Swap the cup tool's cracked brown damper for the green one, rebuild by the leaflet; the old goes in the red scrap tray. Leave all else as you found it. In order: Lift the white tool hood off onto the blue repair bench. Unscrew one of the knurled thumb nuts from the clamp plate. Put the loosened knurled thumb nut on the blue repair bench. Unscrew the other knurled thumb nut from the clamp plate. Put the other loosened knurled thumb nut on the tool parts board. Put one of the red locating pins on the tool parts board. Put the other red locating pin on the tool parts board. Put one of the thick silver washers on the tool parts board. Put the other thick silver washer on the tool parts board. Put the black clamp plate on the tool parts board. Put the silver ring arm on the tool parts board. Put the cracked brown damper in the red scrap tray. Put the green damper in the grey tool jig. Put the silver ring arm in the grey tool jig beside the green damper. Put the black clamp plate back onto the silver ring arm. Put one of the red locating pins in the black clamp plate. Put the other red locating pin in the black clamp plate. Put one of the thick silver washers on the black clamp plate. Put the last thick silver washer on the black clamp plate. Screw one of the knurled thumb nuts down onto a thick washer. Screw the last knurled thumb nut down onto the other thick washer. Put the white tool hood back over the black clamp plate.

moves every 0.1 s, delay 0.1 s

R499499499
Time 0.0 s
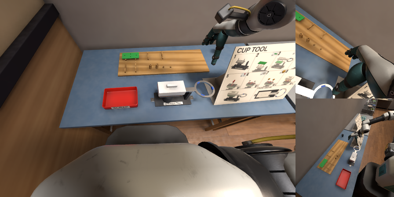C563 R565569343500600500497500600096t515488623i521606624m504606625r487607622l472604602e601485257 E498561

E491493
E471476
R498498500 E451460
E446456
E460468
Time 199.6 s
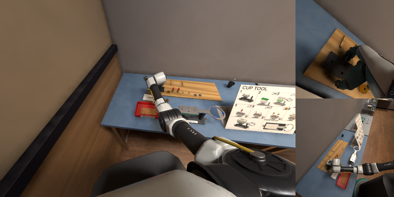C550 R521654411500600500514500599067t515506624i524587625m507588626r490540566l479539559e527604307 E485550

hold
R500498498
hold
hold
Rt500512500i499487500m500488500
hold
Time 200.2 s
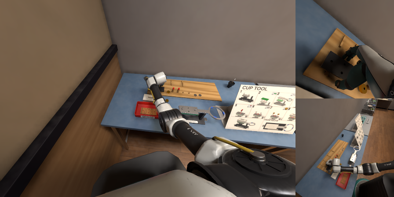C550 R522654411500600500514500599054t515512625i524581625m507581626r490540566l479539559e527604307 E485550

Rt500510500i500494500m500493500
Rt500502500i500502500m500501499
Rt501509499i500499499m500499498r500500497l500501498
Rt501515498i499495499m499495498l501500497
R500492497t501513499i499493500r500500497l501501497
R501481493500499500500t501515498i499489500m500490499r500500497l501501498
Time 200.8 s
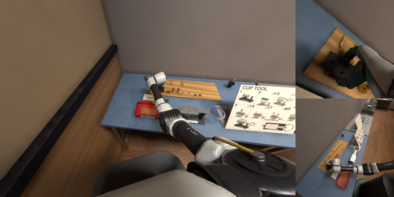C550 R522652411500600500514500599052t515514624i523581625m506581625r490540563l479540556e527604307 E485550

R504473483500498500500r500500497l500500498
R508473469500496500500i500490499r500500497l500500498
R512476457500495500500t500516498r500500497l500500498
R515477451500495500500
R516477448499494500500r500501497l500501498
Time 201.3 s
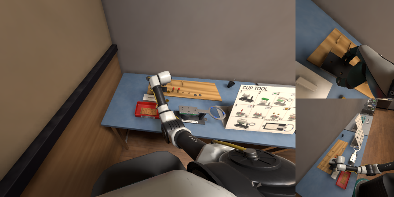C550 R526641396500600501508499600051t515513624i524579626m507579626r490540559l479540553e532616295 E485550

R516477447499494500500
R515476446499494500500
R515476446499494500500t502517498r499501499l500501499
R515476446499494499500
R515477448499494500500
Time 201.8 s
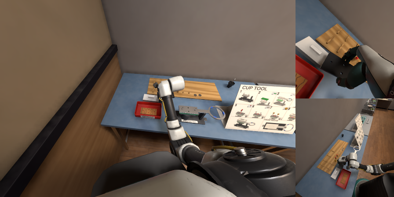C550 R534630370500600501497499600051t515513625i524579626m507579626r490542556l478542551e542625279 E485550

R514479451499495500500
R511483461499496500500
R507488473499497500500
R503493487499498500500
hold
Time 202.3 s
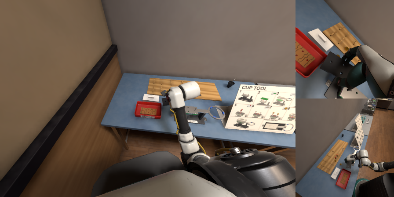C550 R540624353500600501491499600051t515513625i524579626m507579626r490542556l478542551e553628270 E485550

R498498500
hold
hold
R499498499
B500500498
B501498486
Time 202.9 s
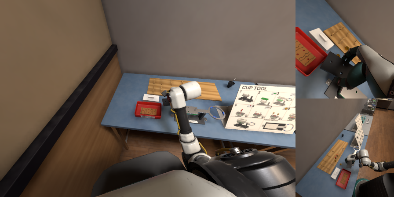C550 R540624353500600500491500600051t515513625i524579626m507579626r490542556l478542551e553627270 E485550

B503496469
B505494454
B505493446
B505493446
B504494456
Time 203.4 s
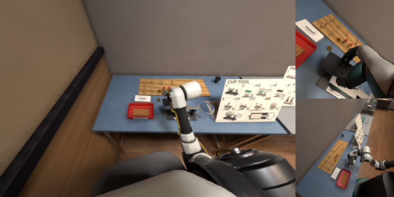C550 R540624353500600500491500600051t515513625i524579626m507579626r490542556l478542551e555627270 E485550

B502496472
hold
hold
hold
hold
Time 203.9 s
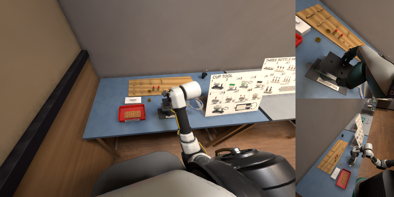C550 R539623353500600500491500600051t515513625i524579626m507579626r490542556l478542551e553628271 E485550

hold
hold
hold
hold
hold
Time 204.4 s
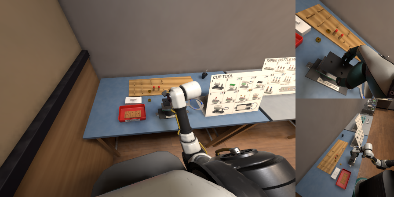C550 R540624353500600500491500600051t515513625i524579626m507579626r490542556l478542551e553627270 E485550

R498506501500501500500
R498512502
R498510501500501499500
R499503500
hold
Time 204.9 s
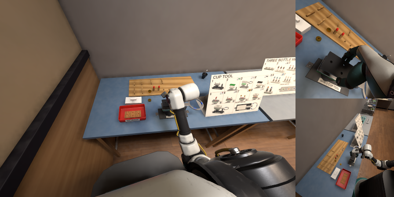C550 R539628353500600500492500600051t515513625i524579626m507579626r490542556l478542551e552628268 E485550

hold
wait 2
R499499500
R499500500501501500500
R499502500
R499503499
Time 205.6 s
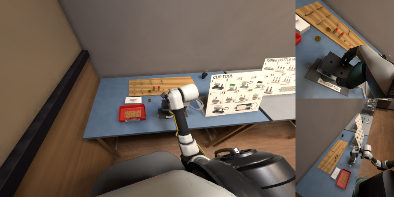C550 R540628354501600501493499600051t515513625i524579626m507579626r490542556l478542551e551628268 E485550

R499504499
R499504499
R499504499
R499504499
R499505500
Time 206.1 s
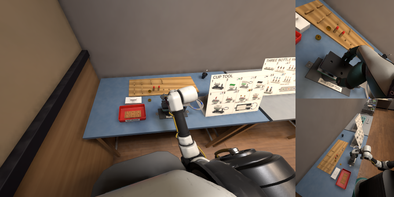C550 R540631354501600501493499600051t515513625i524579626m507579626r490542556l478542551e552629266 E485550

R499505500
R499504500
R499504499
R499504499
R499504499
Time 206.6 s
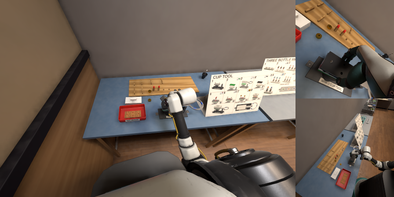C550 R540634354500600501493499600051t515513625i524579626m507579626r490542556l478542551e552629264 E485550

R498502500
R499498500
hold
hold
hold
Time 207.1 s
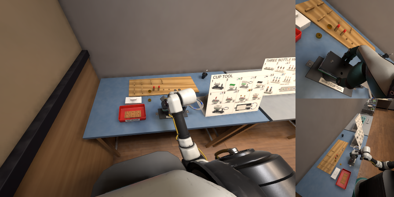C550 R540634354500600501493499600051t515513625i524579626m507579626r490542556l478542551e552629264 E485550

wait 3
R498500499
R498501499
R498502499
hold
R499501500
R499498500
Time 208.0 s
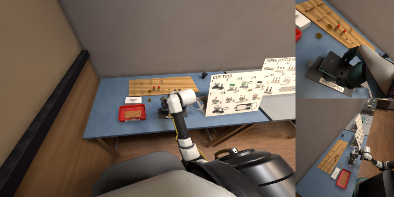C550 R540635354500600501493499600051t515513625i524579626m507579626r490542556l478542551e552629264 E485550

Rt503517498i498492499m499493499r500501499
hold
hold
hold
hold
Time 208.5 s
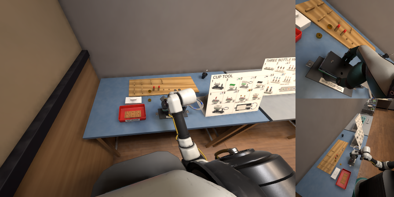C550 R540634354500600501493499600051t515513625i523579626m506579626r490543556l478542551e552629264 E485550

hold
R498500500
hold
R497499499
hold
R499500498
Rt501517498i500491499
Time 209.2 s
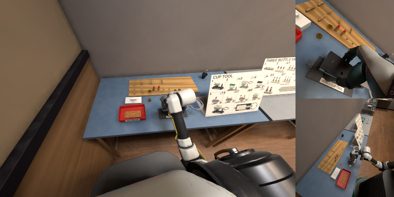C550 R539634353500600501493499600051t515513625i523579626m506580626r490543556l478542551e551629263 E485550

R501499498
R501499499
R501499500500500500500
R500498501
R499498502
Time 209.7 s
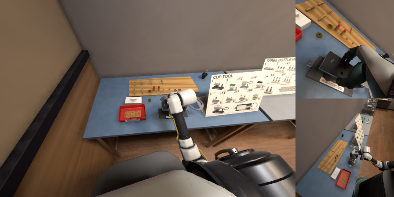C550 R540635353500600500492500600051t515513625i524579626m506580626r490543556l478542551e553629263 E485550

R499499501
R498499500
R498499499
hold
R499499499
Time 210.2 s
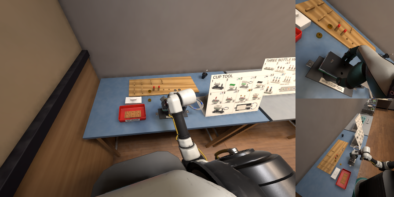C550 R540635354500600501493499600051t515513625i524579626m506580626r490543556l478542551e552629263 E485550

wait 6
Rt501509499i500496499m500496499
Rt500501500i500499500m500499500
Rt500498500i500502500m500502500
R499497500t500496500i500504500m500504500
R498488500t500493500i500508500m500508500r500499502l500499501
R498478504500499500500i500506500r500498506l500500503
R494480518500494500500t500497500m500503499r500499505l500499503
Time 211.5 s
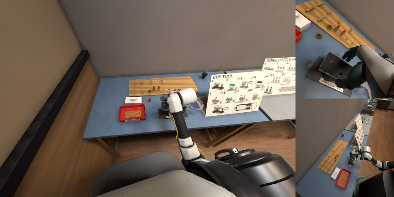C550 R539631354500600501492499600066t515506625i524587626m506587626r490541558l478541552e552629266 E485550

R491489533500489500500l501498505
R490497536499489500500t500501500r500500502l501498504
R492500528500491500500r500500502l500500503
R494500515r500500502l500500502
R497499505r500500502
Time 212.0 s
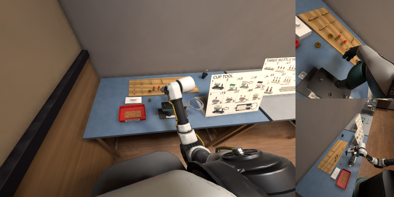C550 R536629367500600500477500597067t514506625i524588625m506588625r490541563l478540558e552625279 E485550

Rr500500502
R500498498500500500500r500500502l501500501
hold
R499499499r500499501
hold
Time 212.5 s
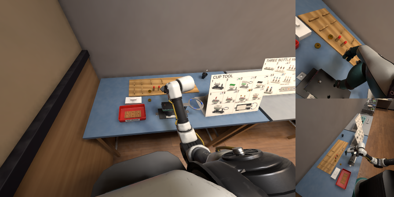C550 R536629368500600500477500597067t514506625i524588625m506588625r490541566l479539559e552625279 E485550

hold
Rt501498500i499503500m500495499
Rt500493500i496509500m499479491
Rt500486499i493514499m499460469
Rt500485498i493514498m500465461
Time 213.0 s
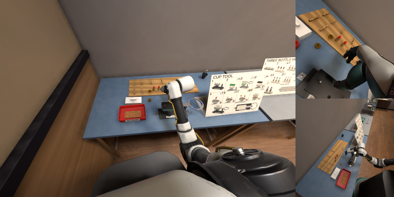C550 R536629368500600500477500597066t515499625i520597625m505562612r490540566l479539559e552625279 E485550

Rt501489498m501482463
hold
Rt500498500
Rm500500497
Rm500500499
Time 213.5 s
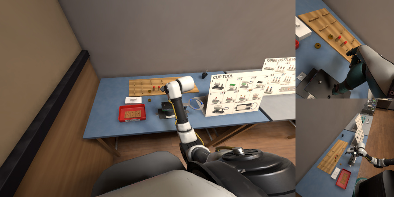C550 R536629368500600500477500597072t515487623i515606624m506544575r490540566l479539559e552625279 E485550

R498498503500499500500t500515502i500491502
R496498511500496500500t500512502i500488502
R494498519500494500500t500513500i500485501
R494499523500493500500t500509500i500489500
R493500525500492500500t500509500i500489500
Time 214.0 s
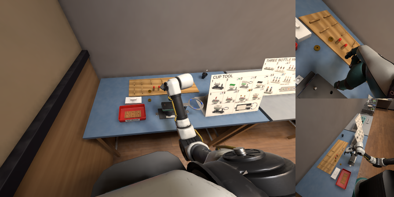C550 R534629374500600500470500595047t515504625i515589626m506544574r490540566l479539559e551622285 E485550

R492502525501492500500t500512500i500489500
R492503524501492500500i500489500
R492506523501492500500t500509500i500488500
R493507523500492500500t500508500i500488500
R493508523500492500500t500509500i500494500
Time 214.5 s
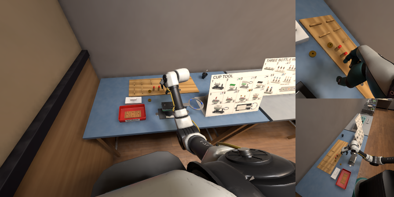C550 R531632387500600499457501590023t515519625i515570626m506544574r490540566l479539559e548617295 E485550

R494507523501493500500t500501499i500497499
R493507522501493500500t500506498i500492498m500500499r500500499l500500499
R493507522501493500500t500501500i500499500m501500500r500501500l500499500
R493507523501492500500t500506499i500495499m500500499r500500499l500500499
R493507523501492500500t501511498i501491498m500500497r500500497l500500498
